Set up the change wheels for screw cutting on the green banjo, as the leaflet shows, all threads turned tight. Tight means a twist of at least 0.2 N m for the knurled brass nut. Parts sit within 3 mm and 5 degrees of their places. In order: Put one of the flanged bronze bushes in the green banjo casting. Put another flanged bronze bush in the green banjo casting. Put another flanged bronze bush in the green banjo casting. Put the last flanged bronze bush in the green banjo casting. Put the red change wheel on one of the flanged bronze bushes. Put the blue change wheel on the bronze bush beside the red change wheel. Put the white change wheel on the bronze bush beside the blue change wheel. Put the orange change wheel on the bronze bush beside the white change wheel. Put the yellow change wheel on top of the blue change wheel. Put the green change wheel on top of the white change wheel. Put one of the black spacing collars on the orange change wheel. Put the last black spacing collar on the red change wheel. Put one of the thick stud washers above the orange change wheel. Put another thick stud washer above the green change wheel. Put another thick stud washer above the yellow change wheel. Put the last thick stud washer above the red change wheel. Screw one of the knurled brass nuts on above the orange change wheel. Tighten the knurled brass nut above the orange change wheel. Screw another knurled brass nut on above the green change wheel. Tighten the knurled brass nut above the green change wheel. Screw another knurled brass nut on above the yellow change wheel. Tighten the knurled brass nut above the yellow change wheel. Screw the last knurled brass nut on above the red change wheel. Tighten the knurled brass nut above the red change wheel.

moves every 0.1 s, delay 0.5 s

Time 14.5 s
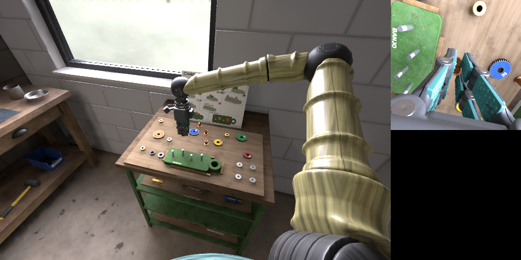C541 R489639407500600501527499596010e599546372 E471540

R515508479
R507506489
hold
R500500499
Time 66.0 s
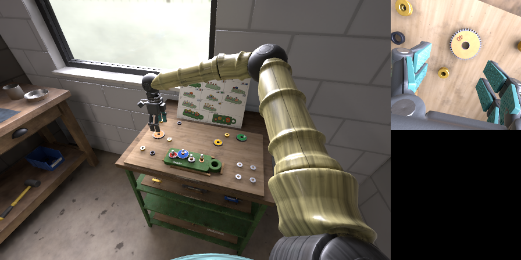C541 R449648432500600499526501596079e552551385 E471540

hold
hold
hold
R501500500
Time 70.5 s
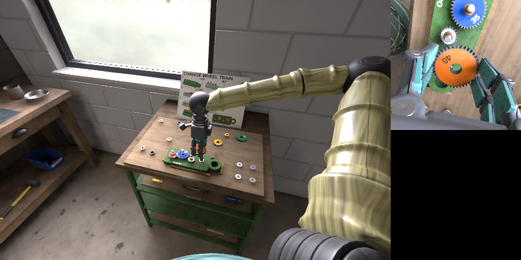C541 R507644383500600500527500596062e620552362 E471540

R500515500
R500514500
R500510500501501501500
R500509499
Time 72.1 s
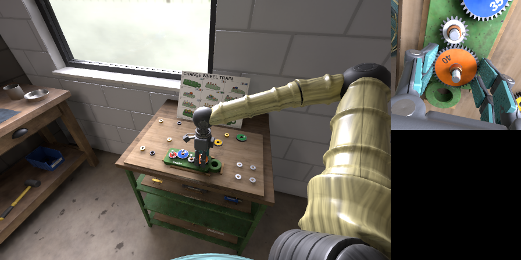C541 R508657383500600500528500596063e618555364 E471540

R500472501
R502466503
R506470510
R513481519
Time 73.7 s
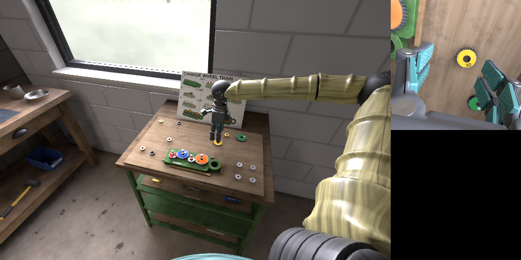C541 R529646415499600499528501596074e630559356 E471540

hold
hold
hold
R498499499
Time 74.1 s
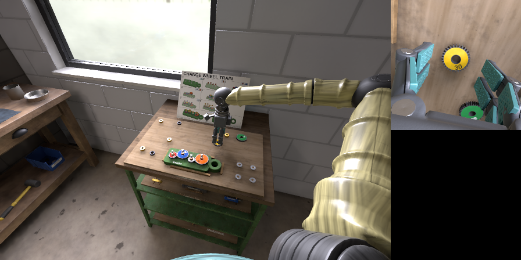C541 R531654418499600500527500596074e629561357 E471540

hold
hold
hold
R500509500500500500489
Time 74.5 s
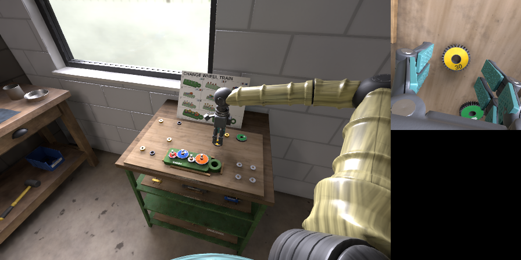C541 R531654418499600500527500596074e629561357 E471540

R500518500
R499520500
R499516500
R500509499500500499500
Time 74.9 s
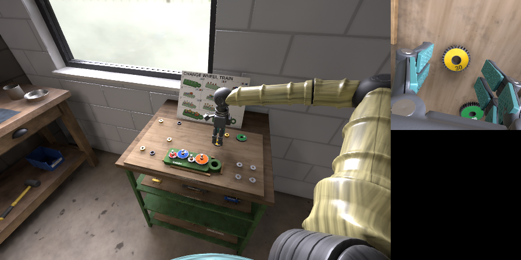C541 R531654418499600500527500596074e629561357 E471540

hold
hold
R499499500
R499499500500500500460
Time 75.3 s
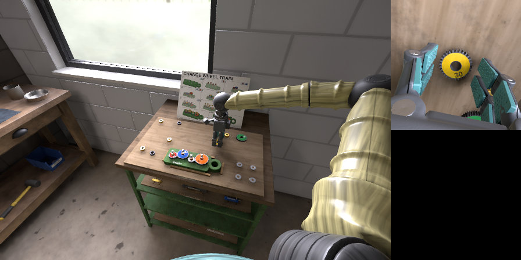C541 R531662418500600500527500596063e627562359 E471540

R499500500500500500460
R500500499500500500460
R500499499500500500460
R500498499500500500490
R499490500500500500490
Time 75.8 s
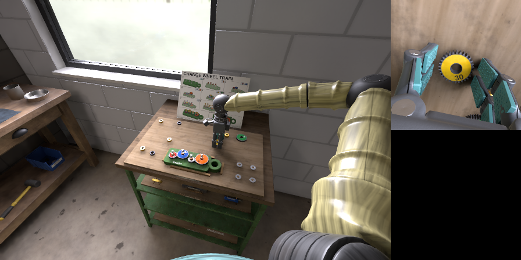C541 R531663418500600500527500596060e626562359 E471540

R499480500500500500490
R498469498
R495462496
R487463492
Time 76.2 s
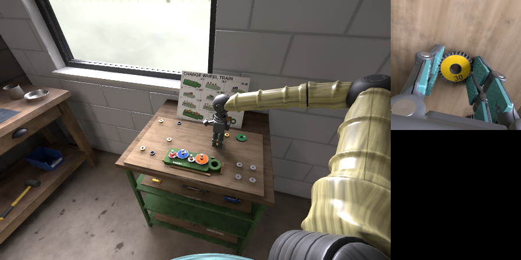C541 R531662418500600500527500596046e627562359 E471540

R479470488
R469481482
R461490477e480488513
R456496474e475489516
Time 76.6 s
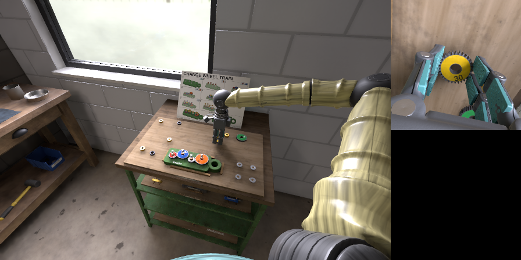C541 R530650417500600500527500596046e629559357 E471540

R456499473
R456500473
R457499474
R458499475
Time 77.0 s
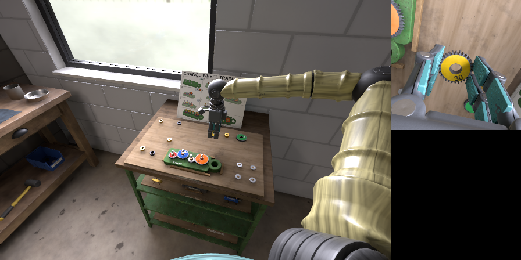C541 R517641410500600500527500596046e623553360 E471540

R462501478
R472506483
R482510489
R492507495
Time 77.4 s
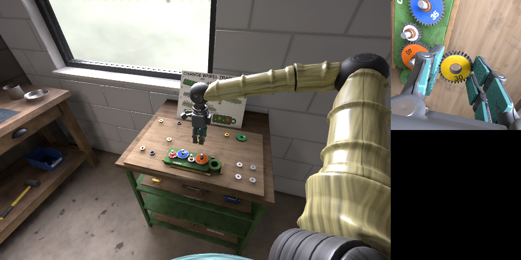C541 R498641398501600500527500596046e608547368 E471540

R498502498
hold
hold
R499506500e500506502
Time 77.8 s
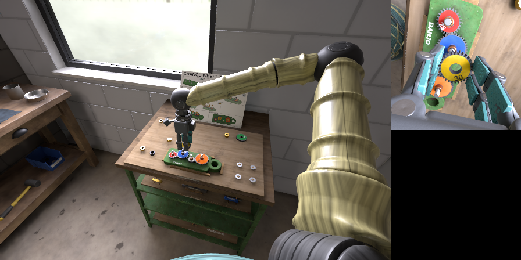C541 R487643391501600500527500596046e597544373 E471540

R499512500
R499513500
R499510500
R500507499
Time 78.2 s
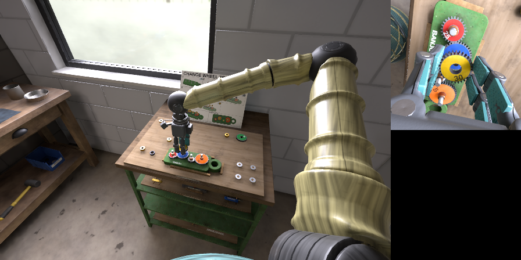C541 R485644390500600500527500596046e596544373 E471540

R500506499
R500507500
R500508500
R500505500
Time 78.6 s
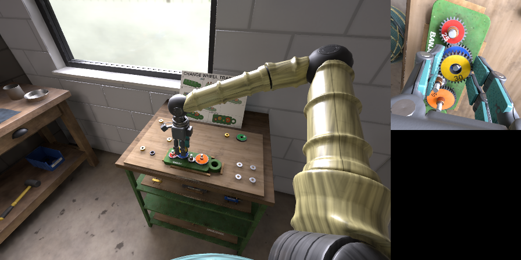C541 R485650390500600500527500596046e595547374 E471540

R500502499
hold
hold
R500501499500500500527
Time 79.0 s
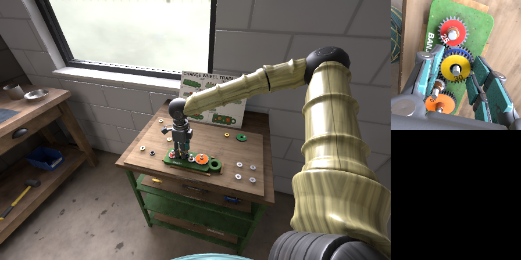C541 R485653390500600500527500596046e594548375 E471540

hold
hold
hold
hold
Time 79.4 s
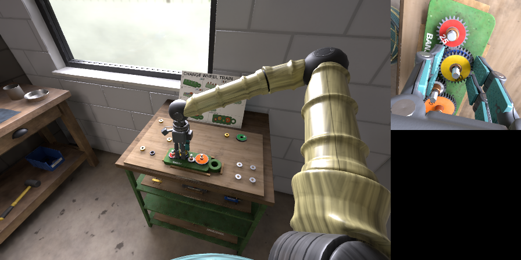C541 R485654390500600500527500596046e594548375 E471540

hold
R499494500
R499483500
R502474501
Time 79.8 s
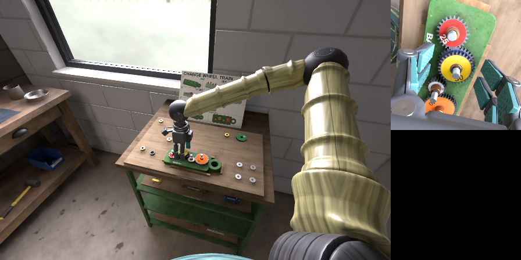C541 R485654390500600500527500596073e594549375 E471540

R507471503
R516477506500501500500
R526487512
R536495517500501500500
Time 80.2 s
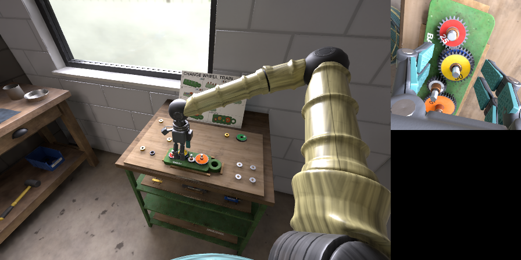C541 R485651390500600500527500596073e595547374 E471540

R543499520500502500500e537515483
R545500521e536517482
R546500522500502499500e535517481
R546499522
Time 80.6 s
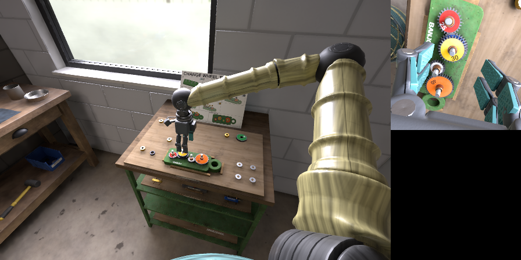C541 R494641395499600500528500596073e604545370 E471540

R545499521500502499500
R546500521
R546500521501502500500
R546500521
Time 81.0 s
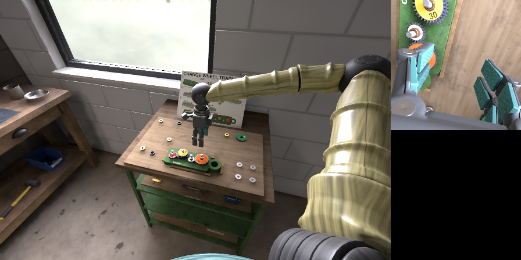C541 R512641403499600500531500595073e621552362 E471540

R546499522500501499500
R546500522500502499500
R546502522500502499500
R542507519500502499500
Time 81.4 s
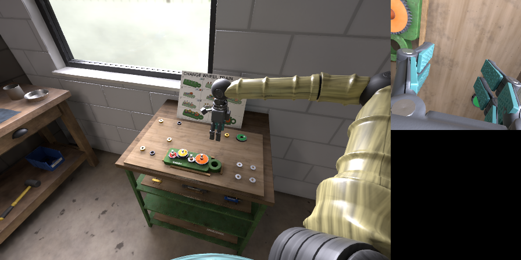C541 R535641414499600500533500594073e634560352 E471540

R535516517
R525524513501501499500
R513529506
R504523502
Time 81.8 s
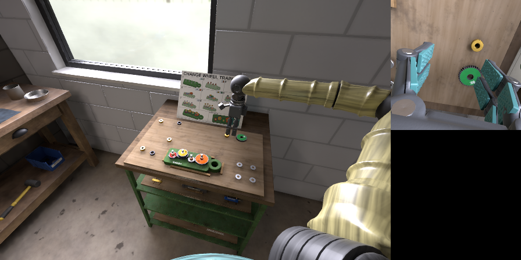C541 R553641422499600500535501594073e643566344 E471540

R500509500
hold
hold
hold
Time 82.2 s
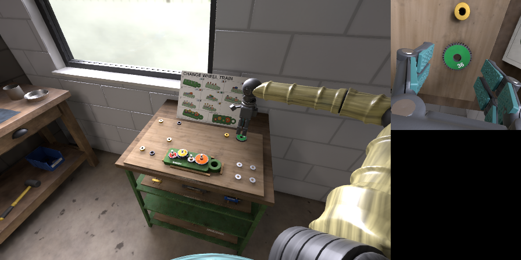C541 R564653427499600500537501593073e645570341 E471540

hold
hold
hold
R499500499
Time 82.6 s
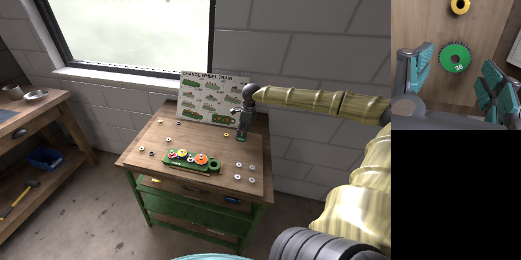C541 R564654427500600500537500593073e644570341 E471540

hold
hold
hold
R501510500
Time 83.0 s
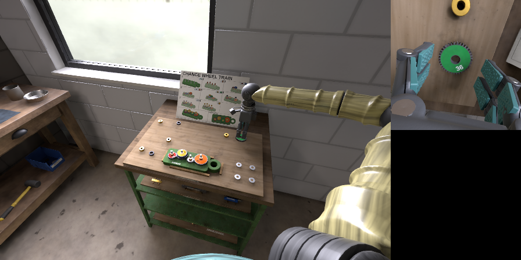C541 R564654427500600500537500593073e644570342 E471540

R501520500500501500500
R500521500
R499516500500500500500
R498507499
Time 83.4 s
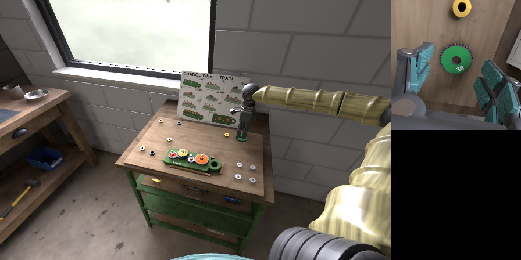C541 R565654428500600500537500593073e645570342 E471540

R498501498
hold
R499499499
hold
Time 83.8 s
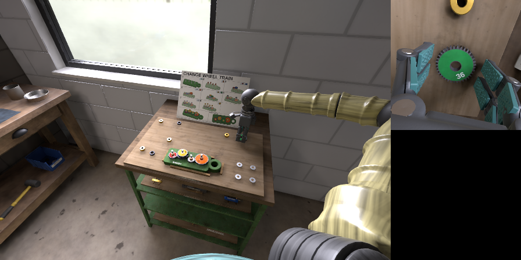C541 R565663428500600500537500593073e643570343 E471540

hold
hold
R501500500
hold
hold
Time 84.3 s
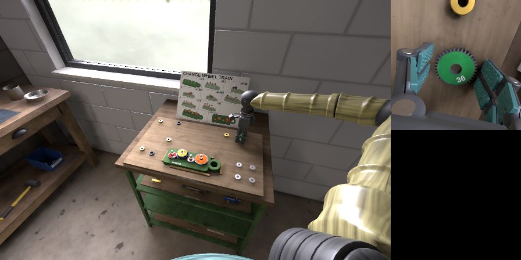C541 R564663427500600500537500593073e643570343 E471540

hold
R500500500500500500460
R499499499500500500460
R499498499500500500460
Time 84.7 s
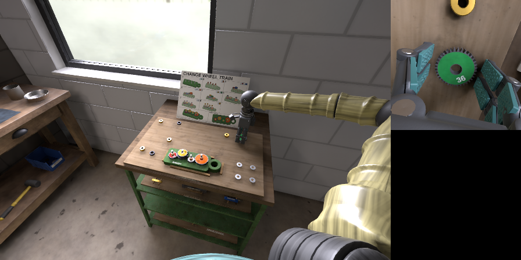C541 R565663428500600500537500593073e644570344 E471540

R499499499500500500460
R499499499500500500490
R499499499500500500490
R499493499500500500490
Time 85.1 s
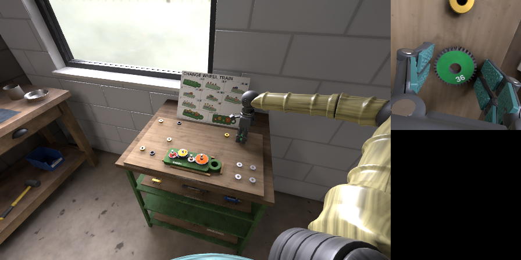C541 R565663428500600500537500593055e644571344 E471540

R499484499
R498472499
R496460497
R489458492
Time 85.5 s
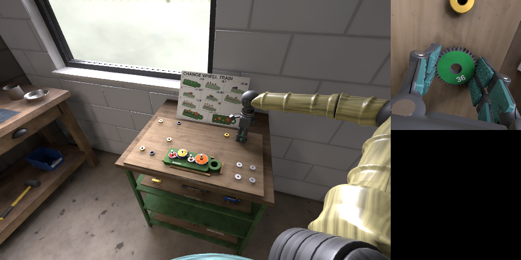C541 R565663428500600500537500593054e643571343 E471540

R478466486500501499500
R467477480
R458488474e493494508
R454495470e488493512
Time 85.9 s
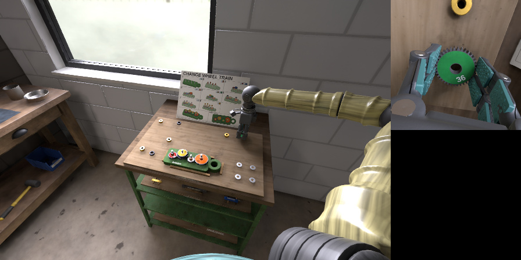C541 R564652427499600500537500593054e645570341 E471540

R453498468499501500500
R453498469
R454500470
R455500470500501501500
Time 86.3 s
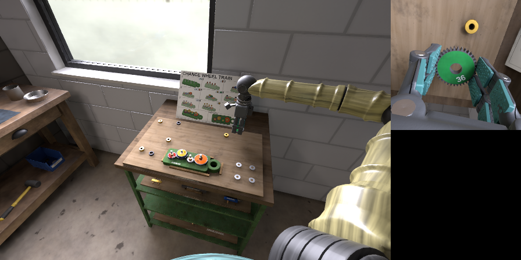C541 R550642418500600501538499592054e641567343 E471540

R455500470
R457501471
R458501472e471487520
R457500472499501501500
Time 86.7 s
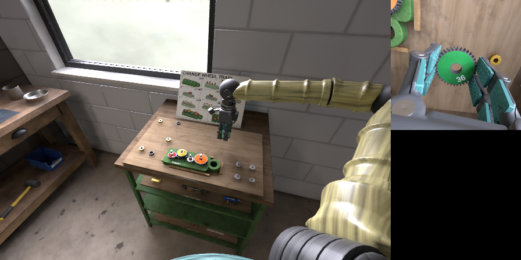C541 R529641404501600500539500592054e635560351 E471540

R457500472
R463503476
R474509483
R486509491
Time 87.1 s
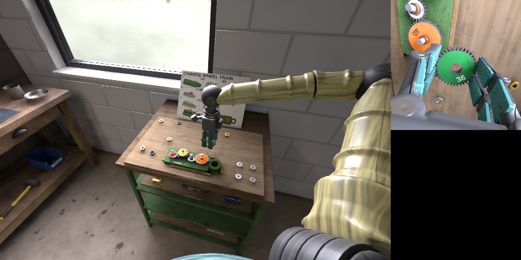C541 R510641391500600500540500592054e623552359 E471540

R495504497
hold
hold
R499506500
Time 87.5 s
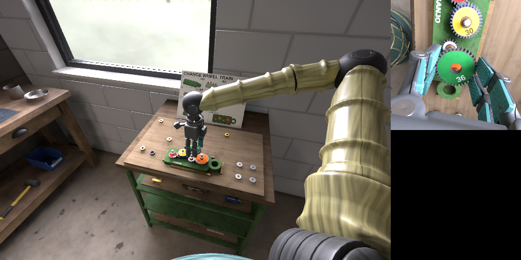C541 R497643383501600500541500591054e610547367 E471540

R500513500
R500514499
R500511499
R500507499
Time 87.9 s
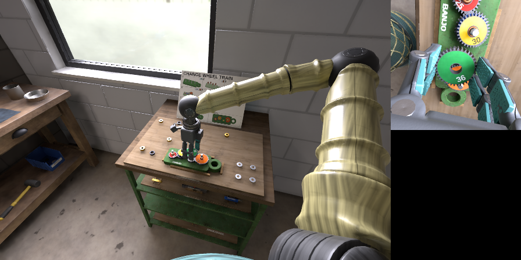C541 R496645382500600500541500591054e608547368 E471540

R500506500
R499507500
R499508499
R500505499
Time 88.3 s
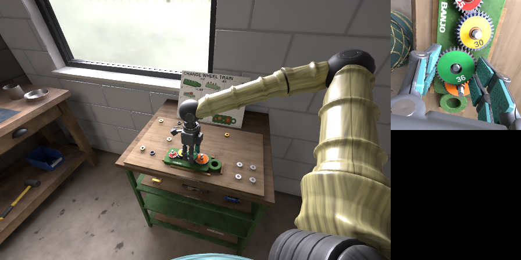C541 R496650382500600500541500591054e607549369 E471540

hold
hold
R500501500500500500513
Re502504500
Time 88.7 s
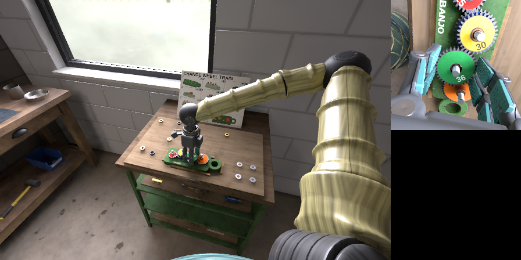C541 R496654382500600500541500591054e606550370 E471540

hold
hold
R499494499
R499483499
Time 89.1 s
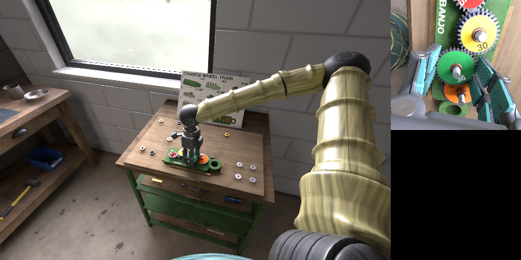C541 R496654382500600500541500591059e606550370 E471540

R498475500
R495471501500499500500
R486476504500498500500
R475485508500496499500
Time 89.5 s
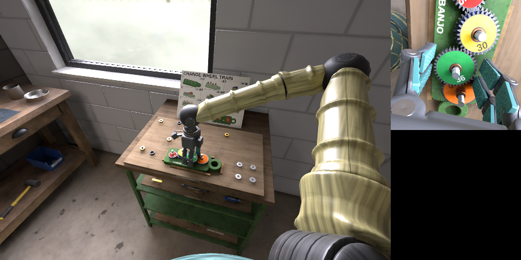C541 R496652382500600500541500591068e607550370 E471540

R465494512500495499500
R458498514500494500500
R454500515500493500500e455497518
R454500515500493500500
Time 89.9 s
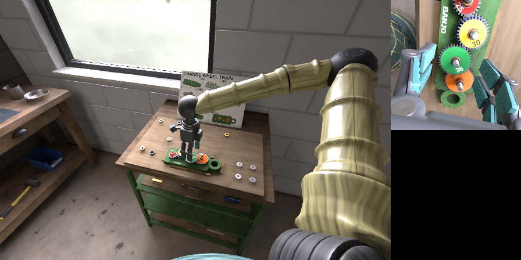C541 R493642383499600500539500592068e606546369 E471540

R453501516500493501500
R453502516501492501500
R457508514501493501500
R465517511501494501500
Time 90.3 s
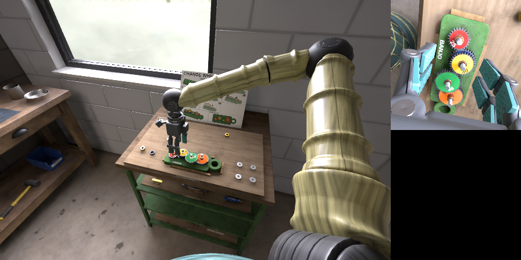C541 R476641389500600500531500595068e588542376 E471540

R475523508501495501500
R486527505500496501500
R495523502
R499511501501499500500
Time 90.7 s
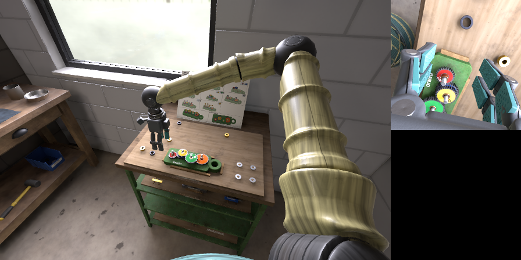C541 R456643396500600500520500598068e567543381 E471540

hold
hold
hold
hold
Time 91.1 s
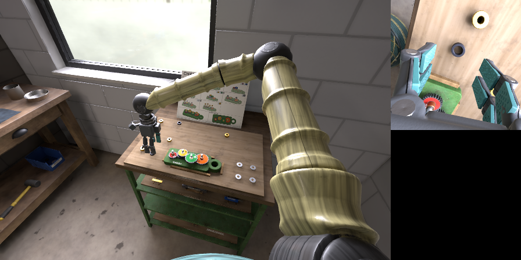C541 R448654398500600499514501599068e558548384 E471540

hold
R501500500
hold
hold
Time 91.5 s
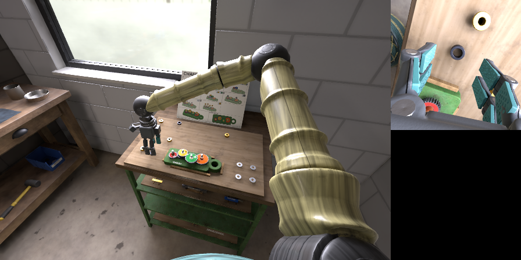C541 R448654398500600500514500599068e558548384 E471540

hold
R499509499500500500470
R498518499
R499520499
R500517500
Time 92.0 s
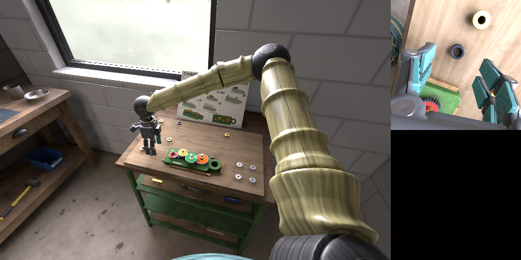C541 R449654399500600500514500599068e558548384 E471540

R500509499
R499502499
hold
hold
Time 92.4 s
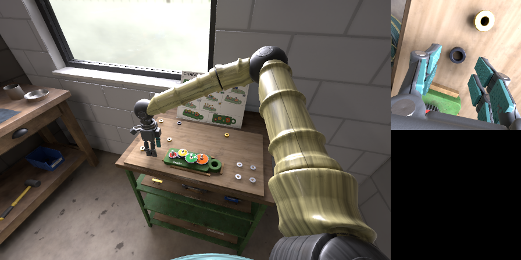C541 R448660398500600500514500599037e556551385 E471540

hold
hold
hold
R499499499
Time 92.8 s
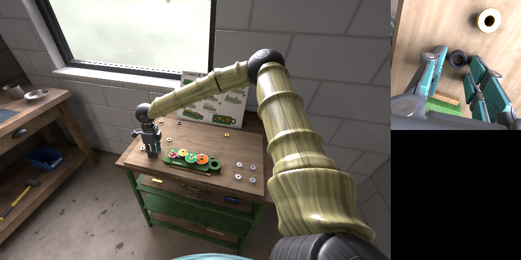C541 R448662398500600500514500599038e555552385 E471540

hold
hold
hold
R500500500500500500462
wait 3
R500495499
R500486499
